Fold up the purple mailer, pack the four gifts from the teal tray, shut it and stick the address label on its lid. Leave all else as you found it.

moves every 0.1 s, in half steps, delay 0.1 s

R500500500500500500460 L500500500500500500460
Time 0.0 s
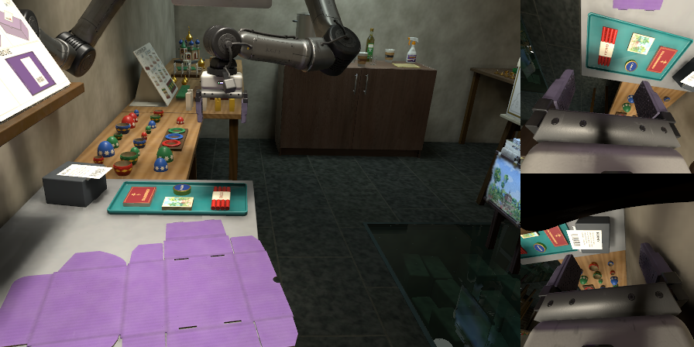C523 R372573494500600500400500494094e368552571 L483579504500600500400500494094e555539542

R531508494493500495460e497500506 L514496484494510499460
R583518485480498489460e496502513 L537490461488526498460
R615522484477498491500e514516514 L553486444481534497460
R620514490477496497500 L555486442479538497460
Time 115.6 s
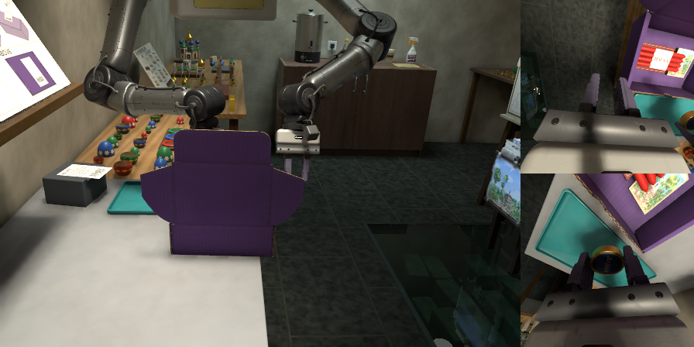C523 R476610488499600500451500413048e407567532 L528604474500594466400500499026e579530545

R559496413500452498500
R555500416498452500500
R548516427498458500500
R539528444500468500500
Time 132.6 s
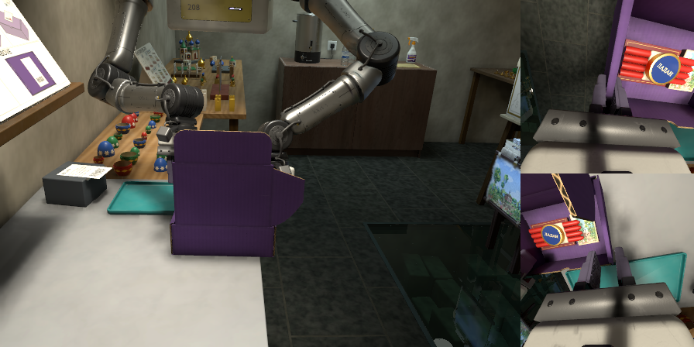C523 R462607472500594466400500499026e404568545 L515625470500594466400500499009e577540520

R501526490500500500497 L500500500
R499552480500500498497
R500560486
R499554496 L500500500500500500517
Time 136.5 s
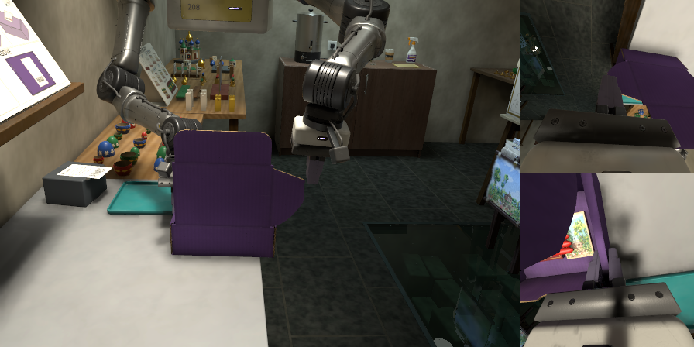C523 R462625469501594466400500499009e409570546 L531586435493599514400493499000e562519503

L492564501
L489574508
L491562511498502500500e484526504
L496538527494502501500e530510514
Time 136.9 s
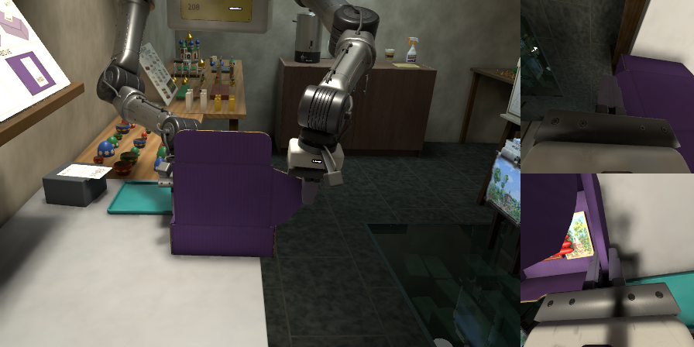C523 R462625469501594466400500499009e410570546 L530598436493599514400493499000e557525503

R500500500 L500514544492500501500
L503502554488498502500
L499500555482498502500
L497500553474498504500
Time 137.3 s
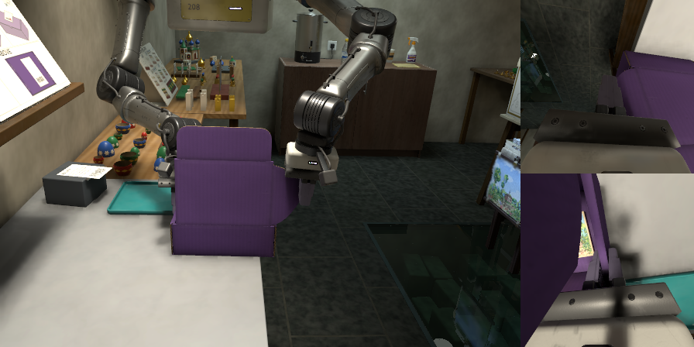C523 R462625469501594466400500498009e409570546 L529602445493600506400493500000e568526508

L493500549467498507500
L478498543461496509500
L462496535461496509500
L449494523471498506500
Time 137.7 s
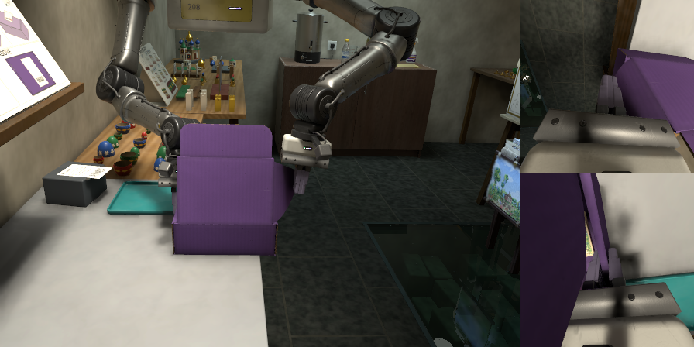C523 R462625469502594466400500497009e409570547 L526601455488597480401488500000e584525517

L443494512480498503500e489508495
L441492498486498498500e473506481
L446490489491498493500
L449490481495500491500
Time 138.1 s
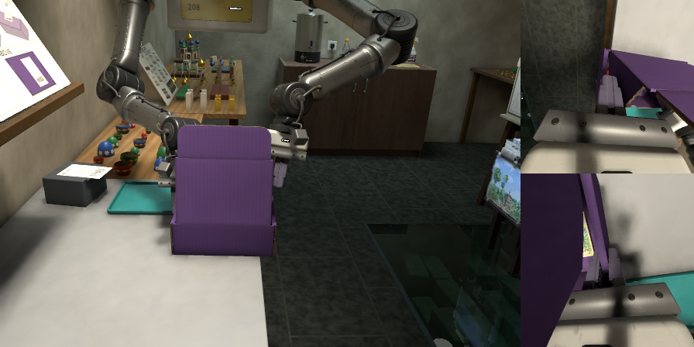C523 R462625469501594466400500499009e409570546 L515600457489593465401488500000e584527517

L448492477497500490500
L450496471497500490500
L455500464499502490500
L462504457499502492500
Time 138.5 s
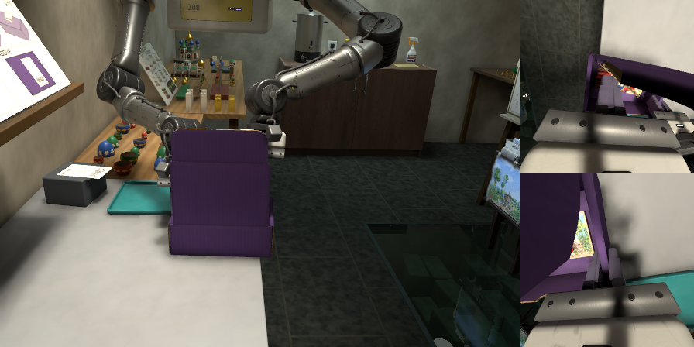C523 R462625469500594466400500500009e409570546 L505599452496593463400495500000e573529511

L470506456499500492500
L482504470
L495502493
L511502525e521494505
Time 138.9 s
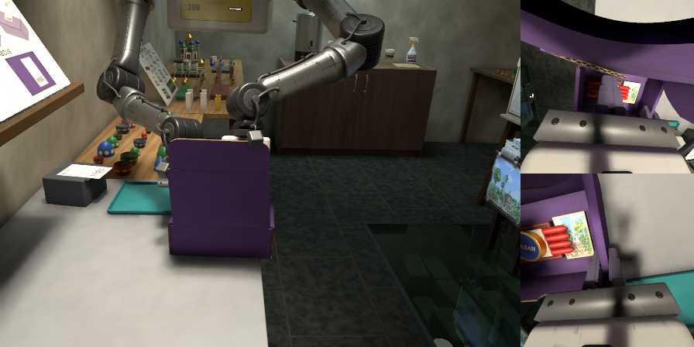C523 R462625469500594466400500500009e410570546 L499600444500593462400500500000e562530507

R502500502500496500517 L523502549
L530500560
L533500566
L534502570
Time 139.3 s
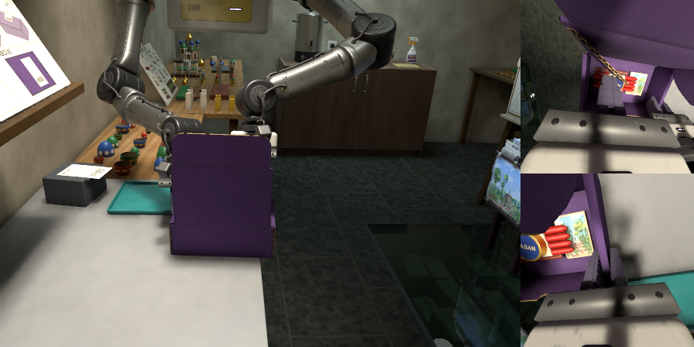C523 R462625469501594466400500499017e409570546 L504600455500593462400500500000e570529510

L534498570502502500540
L524484557504512497540e543482520
R500494500 L513468537506524497540e531468508
R500466498500502498500 L493442505509540495540
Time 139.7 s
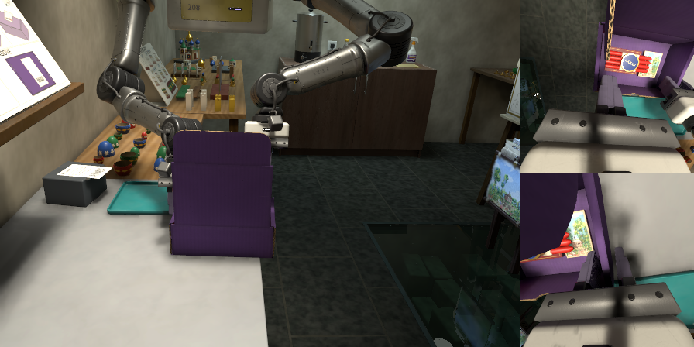C523 R462625469501594466400500499026e409570546 L510597469498593464400501506002e581528516

R500440498501502494488 L477424483513554492540
R500444500507498477500 L466410470515562490533
R498464502513494460500 L465408466517564490500
R497484506516490443500e458506516 L465410464517564490500
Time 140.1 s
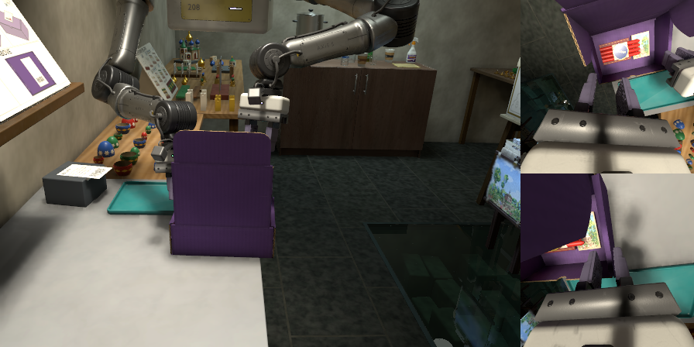C523 R463614469512594469401512498018e406570546 L505581465492596475411504545038e581517512

R497494506519488431500 L465414462517566490500
R497496505520488427500 L462428457517570490500
R497494505520488427500 L461448451519574489500
R495492507520486427500 L460470443518580487500e408478460
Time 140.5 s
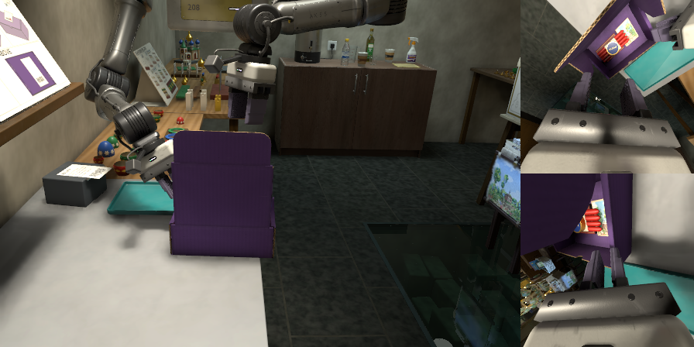C523 R462612470559579485419559495014e399571550 L498564456491599492445501583048e572506504

R495494507518488429500 L457486435518582487500e390484463
R499504504513492446500 L465500436515566490500
R505518503509494464500 L478508444509546495500
R508526503504496483500 L491510467503524495500
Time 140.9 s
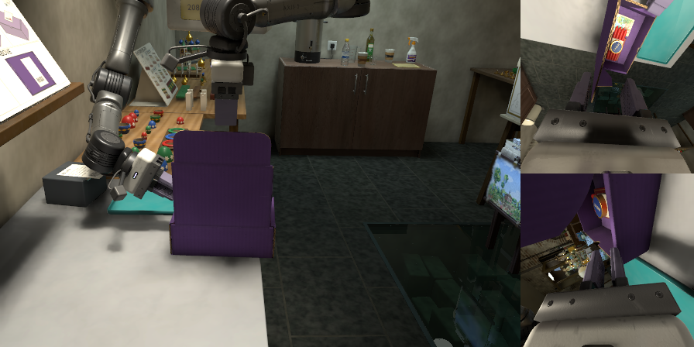C523 R461613471589546498454589499014e402572550 L489561443498600508494492599048e550503496

R508530501 L498506488500508498500
R504530501500500500500
R502526500
R500514500
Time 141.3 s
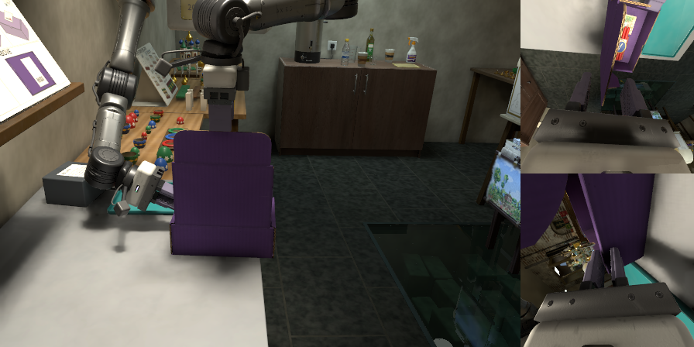C523 R462619472591542500458591500015e406571547 L489562440500600510501490600048e543504495

hold
hold
R500510502
L500504500500500500461
L500524500498500500500
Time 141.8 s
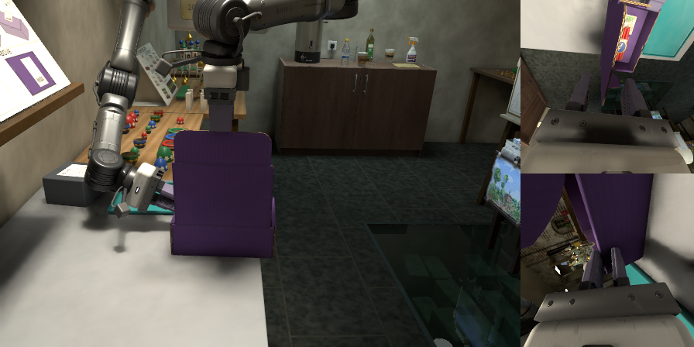C523 R462619472591541500459591500017e407570547 L489562440500600509500491600048e543504496

L498548502494500499500
L499560504492500499500
L499556504490500499500
L500534502478500501500
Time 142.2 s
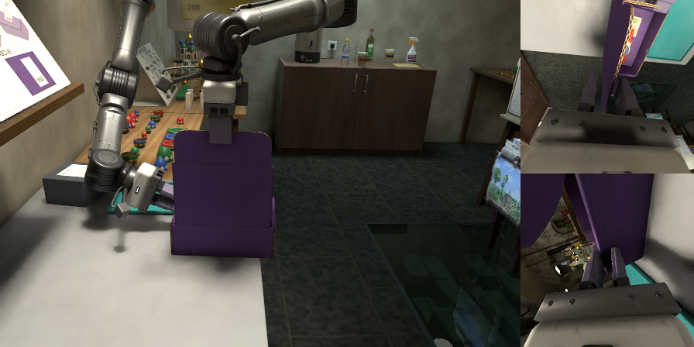C523 R462619472591541500459591500016e407570547 L488571440500600506500494600025e543509496

L500512500468500500500e537494505
L502502498462500501500e541484504
L500502498462500501500
L500504500462500499497
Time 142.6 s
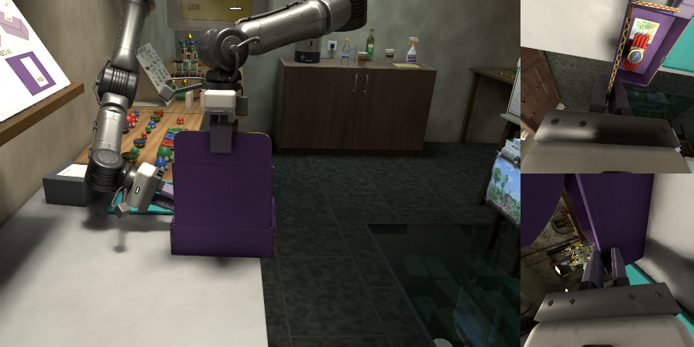C523 R462619472591541500459591500016e407570546 L488575440500599484500516599010e550509497

L500506500462500499508
L500508500460500499500
L502510498460500499500
L502514498462500501500
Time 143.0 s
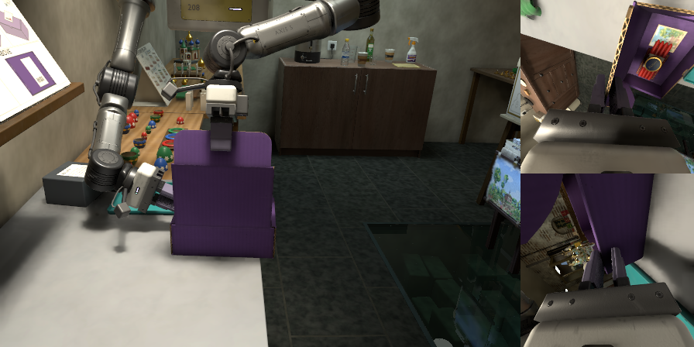C523 R462619472591541500459591500016e407570547 L488575440500590457500543590011e556508499

L501516496462500499500
L502518498462500499500
L500512500464500499540
L502496516476500499540
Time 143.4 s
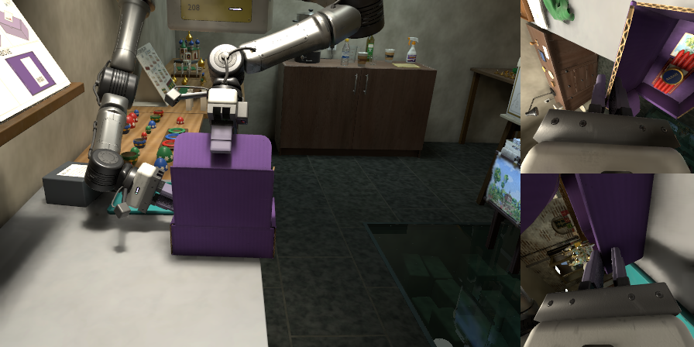C523 R462619472591541500459591500016e407570547 L488577440500575433500567575010e559513500

L502476530490500499540
L503466536498498500540e518476502
L501464534502498500540e514474500
L501468524510494503540
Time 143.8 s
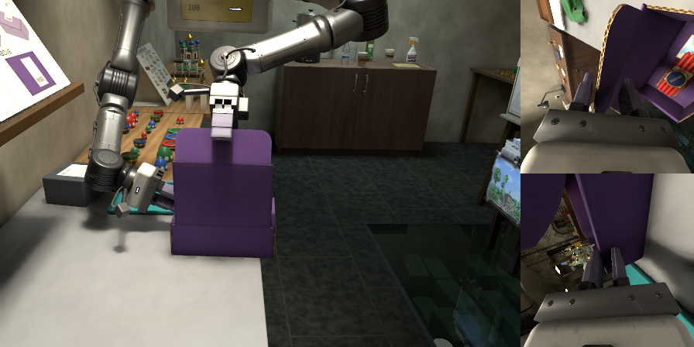C523 R462619472591541500459591500016e407570546 L488573445499567426500574567047e562512501

L501474510521490505538
L501476490531484508500
L501480476542480510500
L500482468548476512500
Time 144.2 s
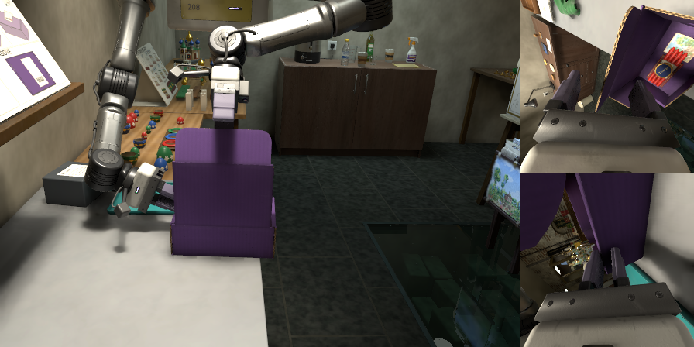C523 R462619472591541500459591500016e407570546 L489567448502577436492564577083e562508501

L499482464550474513500
L497482462551474515500
L499484462548476514500
L499492460536484509500
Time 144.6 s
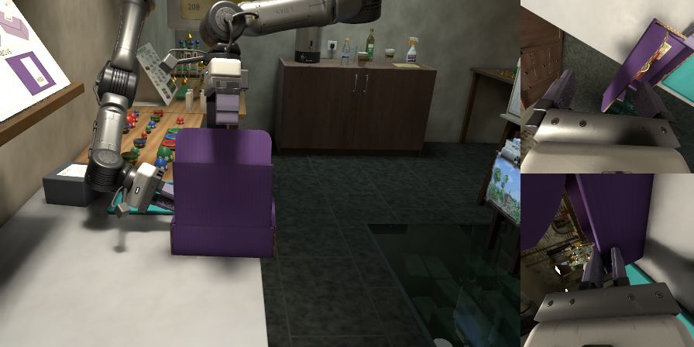C523 R462619472591541500459591500016e407570546 L488563440502595469472531591094e555505498

L499500462519490505500
L501504476506496501500
hold
hold
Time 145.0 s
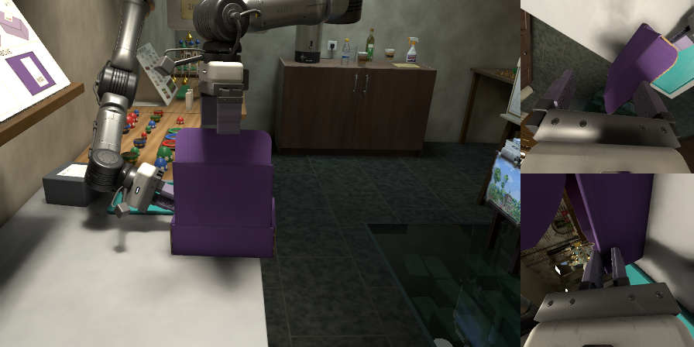C523 R462619472591541500459591500016e407570546 L488562432500599486463513592094e546506496

hold
hold
hold
L502508512500498500500
L501518524
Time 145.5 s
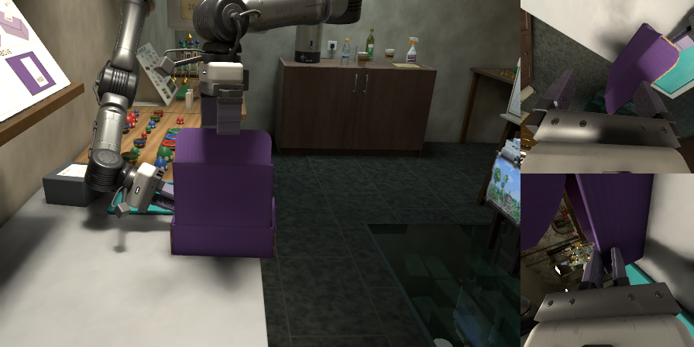C523 R462619472591541500459591500016e407570546 L488562432500599486463513592094e546506496

L501526522
L502528516
L502536514e506510503
L500544516
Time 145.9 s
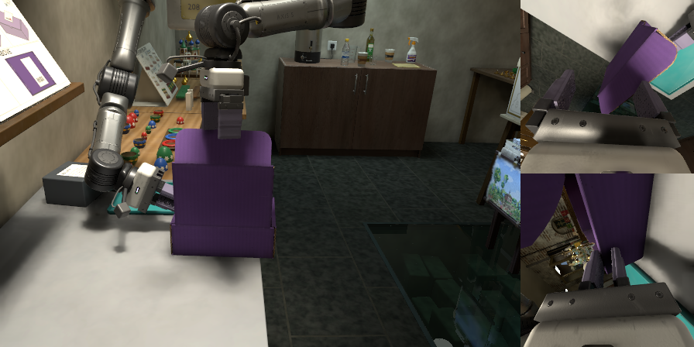C523 R462619472591541500459591500016e407570546 L488566436500599486462513592094e548508497

L500548516
L500550514
L502550512
L502548512
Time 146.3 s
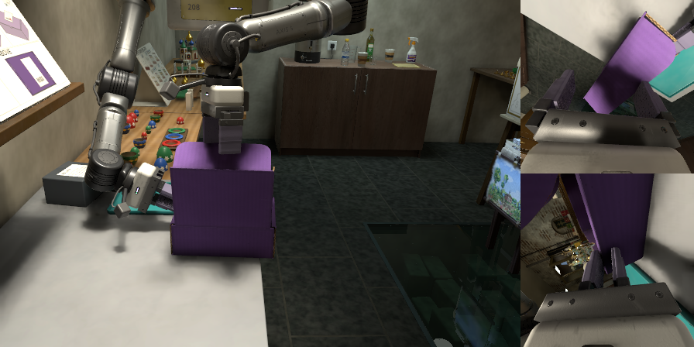C523 R462619472591541500459591500016e407570546 L488574440500599487462512592094e549512498

L502544514
L500540516
L500536518
L501532522500500500478
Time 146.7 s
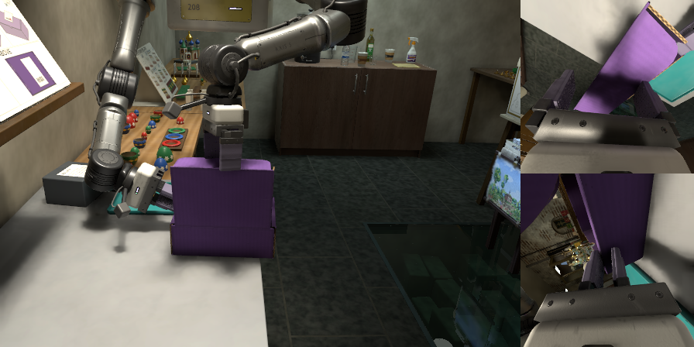C523 R462619472591541500459591500016e407570546 L488583443500599486462513592094e550517499

L497516519
L493498511
L495494505
hold
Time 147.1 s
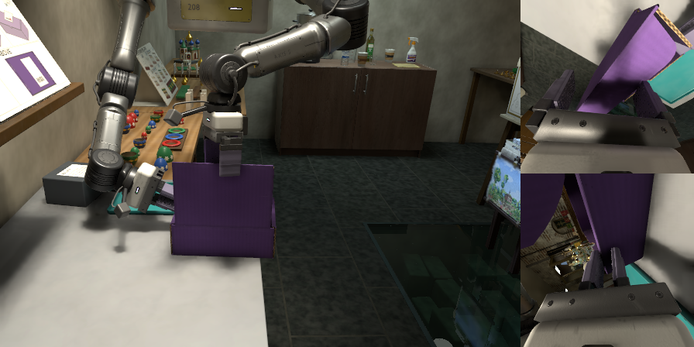C523 R462619472591541500459591500016e407570546 L488586446500599487462512592094e551518500

hold
hold
hold
L502502500
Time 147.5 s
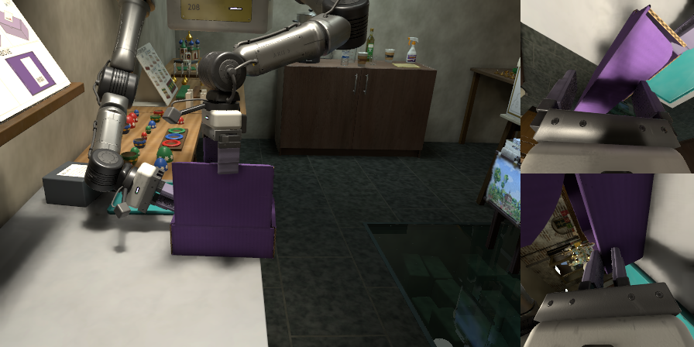C523 R462619472591541500459591500016e407570546 L487586446499599487462512592084e551518499

hold
hold
L503510522
L504520542e521502505
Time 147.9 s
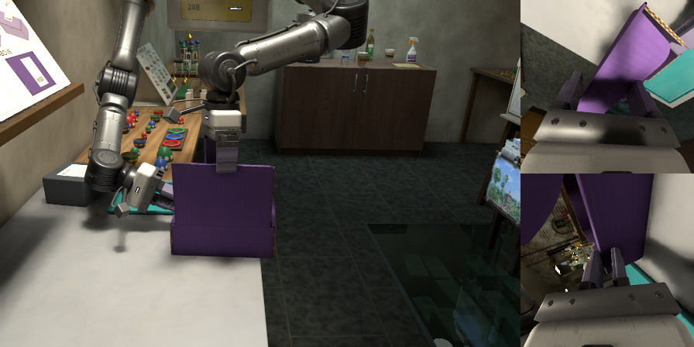C523 R462619472591541500459591500016e407570546 L487586446500599487462512592072e551518499

L503526552498500498500
L503528548
L502534546496500501500
L502540544494500499493
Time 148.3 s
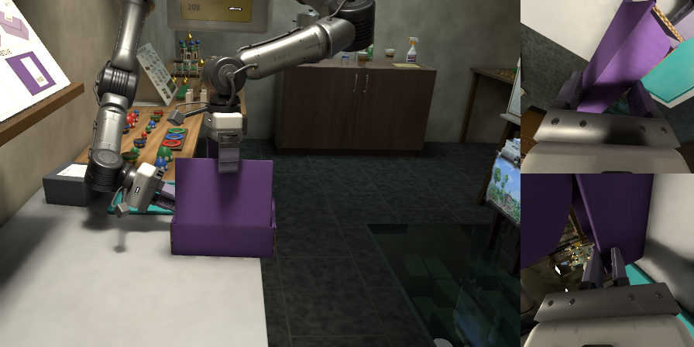C523 R462619472591541500459591500016e407570546 L487590456500599485462513592072e555520501

L501542538488500500500
L498542533482500500489
L498540529476498499500
L498540527474498500500
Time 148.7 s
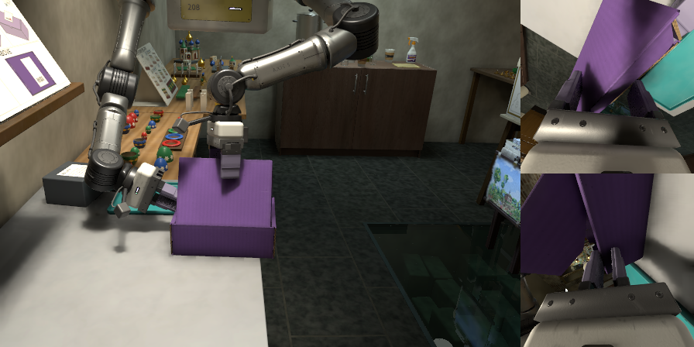C523 R462619472591541500459591500016e407570546 L488598463500597476463522590072e558524503

L498540527474500502500
L498548531476500501500
L498550527484500502500e498532512
L498542518e495522509
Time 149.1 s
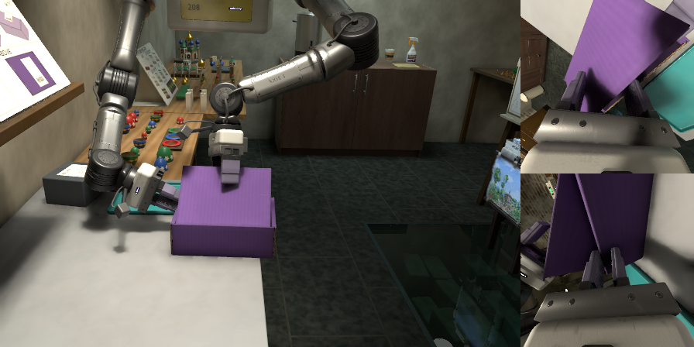C523 R462619471591541500459591500016e407570546 L488605469501590457463540584063e560530506

L499526510498500502503
L499512504
hold
L498502500502498502500
